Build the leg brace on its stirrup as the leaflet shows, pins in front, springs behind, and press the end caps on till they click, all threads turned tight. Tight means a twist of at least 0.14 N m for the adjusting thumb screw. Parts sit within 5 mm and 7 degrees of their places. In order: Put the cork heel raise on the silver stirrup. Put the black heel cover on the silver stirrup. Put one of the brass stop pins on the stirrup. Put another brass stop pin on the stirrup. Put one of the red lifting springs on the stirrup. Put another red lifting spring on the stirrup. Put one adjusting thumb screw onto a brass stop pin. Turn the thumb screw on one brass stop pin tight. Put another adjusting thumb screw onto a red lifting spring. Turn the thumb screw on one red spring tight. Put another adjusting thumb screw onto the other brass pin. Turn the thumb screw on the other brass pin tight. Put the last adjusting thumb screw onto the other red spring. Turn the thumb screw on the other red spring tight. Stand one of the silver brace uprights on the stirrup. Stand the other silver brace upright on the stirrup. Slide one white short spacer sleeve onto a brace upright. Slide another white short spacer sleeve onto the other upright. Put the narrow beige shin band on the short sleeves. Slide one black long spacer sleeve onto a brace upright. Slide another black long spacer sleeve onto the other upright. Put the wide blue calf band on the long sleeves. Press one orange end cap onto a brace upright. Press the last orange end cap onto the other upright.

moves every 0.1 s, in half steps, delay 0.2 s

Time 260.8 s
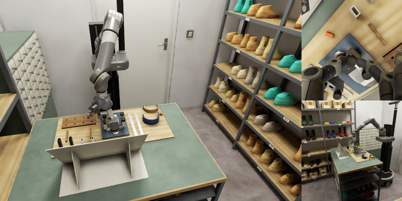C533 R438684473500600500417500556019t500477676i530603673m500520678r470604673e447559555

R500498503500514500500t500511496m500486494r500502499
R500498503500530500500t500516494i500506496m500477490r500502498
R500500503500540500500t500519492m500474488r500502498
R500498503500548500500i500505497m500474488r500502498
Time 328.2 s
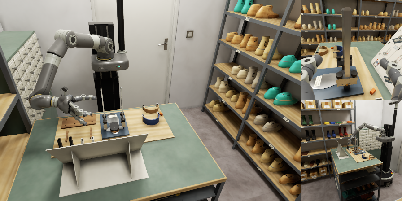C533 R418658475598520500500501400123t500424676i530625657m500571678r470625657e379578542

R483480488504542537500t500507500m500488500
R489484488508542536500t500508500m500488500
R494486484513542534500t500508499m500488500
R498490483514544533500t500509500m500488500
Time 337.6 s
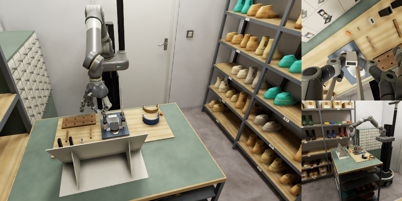C533 R438654463500600499402500517020t500476675i530595676m500520677r470595677e419549555

R526446525503402500500
R527444527501402499500
R530442527501402499500
R530438529501402501500
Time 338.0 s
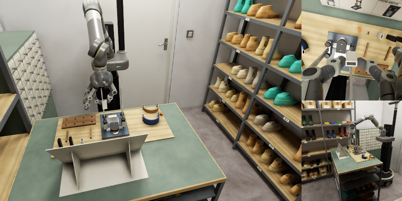C533 R444642469500600500417500445020t500476675i530595676m500520677r470594677e416544561

R536430533501402501500
R541424538503404500500
R546418544501418499500
R548418546501436499500
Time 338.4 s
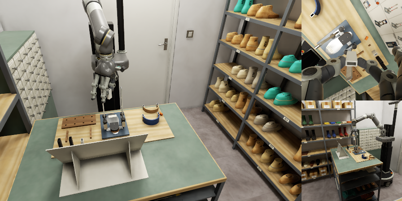C533 R451627476500600499478499403020t500476675i530595677m500520677r470594677e415539567

R544438541501456501500e505486523
R536464533501474501500
R523490519503486500500
R512508510503492500500
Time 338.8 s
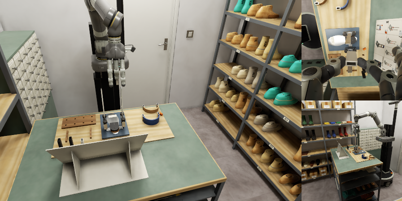C533 R461612485500600499522499402020t500476675i530595677m500520677r470594677e416535574

R504510504
hold
hold
R499512499499500499500
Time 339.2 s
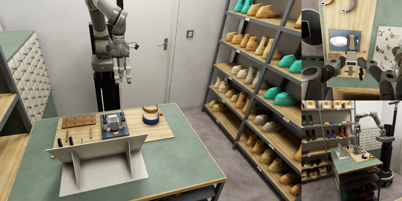C533 R463612488500600500527500404020t500476675i530595677m500520677r470594677e416535574

R497528497
R499534499499500499500
R499534499
R500528500
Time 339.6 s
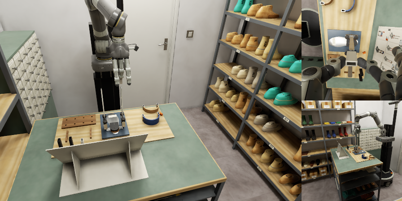C533 R463616487500600500527500404020t500476675i530595677m500520677r470594677e416535573

R500528500
R500538500
R500550500
R500548500497500506500
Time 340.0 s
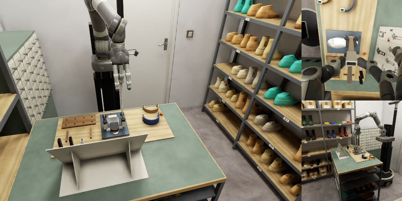C533 R463623487501600499527499404020t500476675i530595677m500520677r470594677e416536572

R501542501495500513500
R506540503493500522500
R507546502490500531500
R508548500489500535500
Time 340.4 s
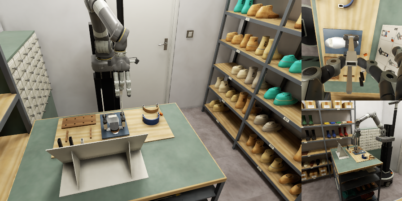C533 R463634487494600497527499404020t500476675i530595677m500520677r470594677e419537570

R507548502489500538500
R506550503490500539500
R507550502489500538500
R506548500489500535500
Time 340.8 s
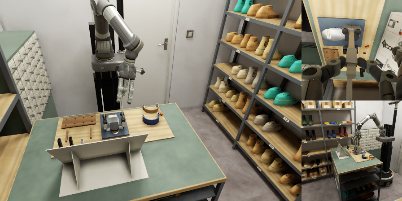C533 R464644487468594490527499404020t500476675i530595677m500520677r470594677e432542565

R504544502490500531500e553538478
R503546500493500522500
R500552500497500511500
R500564500
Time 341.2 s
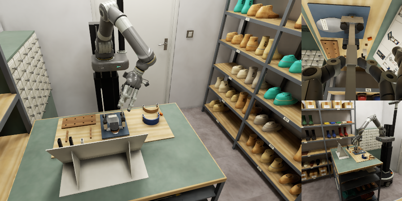C533 R465655488447583484527499404020t500476675i530595677m500520677r470594677e443550561

R499572501
R500566500
R500554500
R500538500
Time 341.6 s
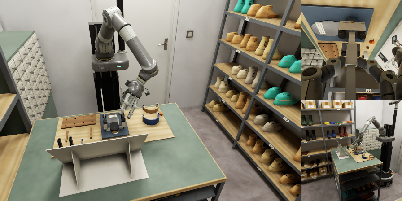C533 R465669488444581484526499403020t500476675i530595677m500520677r470594677e447557556

R500524500
R500512500
hold
hold
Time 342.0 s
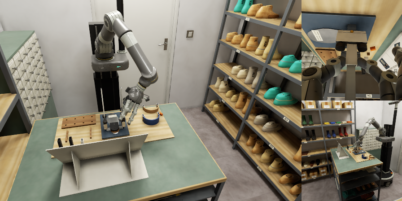C533 R465676487444581484526499404020t500476675i530595677m500520677r470594677e448560554

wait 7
Rt500505498m500494498
Rt500499500m500499500
Rt500498500m500501500
Rt500497500m500503500
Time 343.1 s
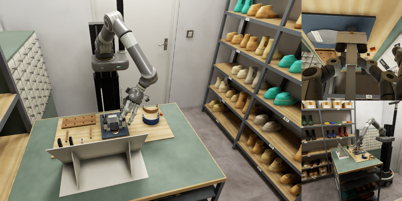C533 R465677487444581484527499404021t500476675i530595677m500521677r470594677e448560554

Rt500496500m500504500
Rt500494500i500508496m500507500r500509496
Rt500496500i500517491r500517491
Rt500497500i500519489r500517490
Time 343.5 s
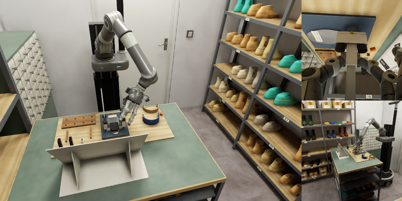C533 R465677487444581484527499404029t500472675i530596676m500525678r470596676e448560554

Ri500516490r500515490
Ri500510492r500513490
Ri500510492r500512490
Ri500508493r500509493
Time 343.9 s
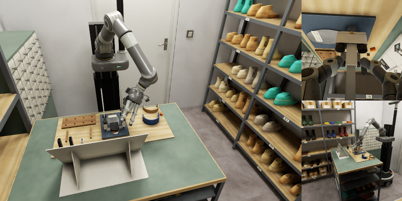C533 R465677487444581484527499404036t500469676i530616664m500528678r470615664e448560554

hold
Ri500502498
Ri500504497
R504492502
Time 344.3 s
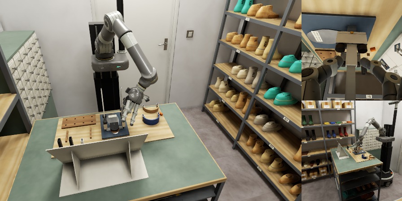C533 R465677487444581484527499404036t500469676i530621660m500529678r470625657e448560554

R511482503i500503497
R524466508500502500500i500501499
R535448511500504500500e507490513
R546428509500510500500e511490515
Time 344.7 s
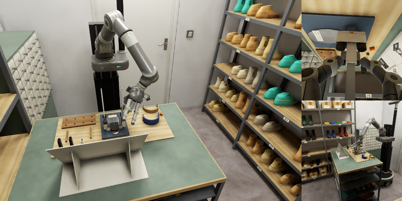C533 R467673488444581484526499403036t500469676i530625657m500529678r470624657e449559555

R555410509501522499500
R555406504502530496500
R541414495500534494500
R518430481502538493500
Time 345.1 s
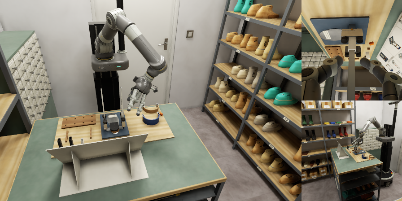C533 R479654490444583492512498401036t500469676i530625657m500529678r470624657e452557559

R493452469502540493500
R466474455499548493500
R443494444499564490500
R427510442496578487500
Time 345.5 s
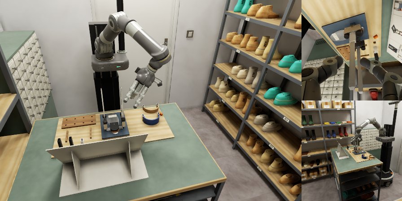C533 R479643484449586509480498402036t500469676i530625657m500529678r470624657e454563554

R422522445492588486500
R421524450489592485500
R425526457486592488500e417514463
R429526462483590491500e412492478
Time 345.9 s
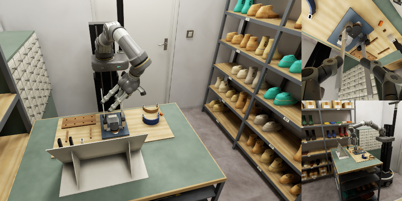C533 R463646473472591530425499434036t500469676i530625657m500529678r470624657e443574542

R434526463482588492500
R436526466480586494500
R436530469480586499500
R435534471480586502500
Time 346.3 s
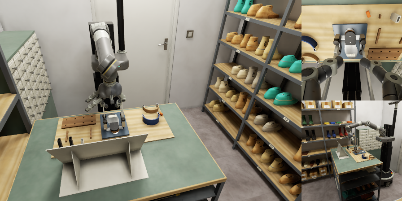C533 R449653465498596528400499497036t500469676i530625657m500529678r470624657e425571539

R430538469479588506500
R425544466481590509500
R417554463483588511500
R412566461485580514500
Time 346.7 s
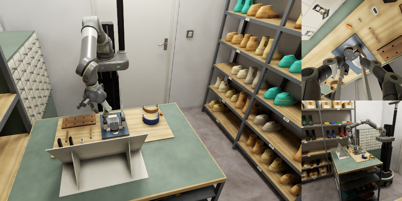C533 R434661457508599512421499561036t500469676i530625657m500529678r470624657e417565542

R415576464488568514500e485524484
R425586469491552511500e487538477
R441588478494534508500e493544474
R462580486497522506500
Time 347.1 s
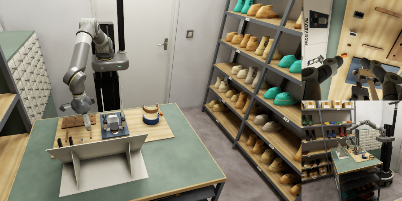C533 R415678449503600502463499593036t500469676i530625657m500529678r470624657e413570539

R483558494498512504500
R494534497497504503500
R500514500
R500504503499500501500
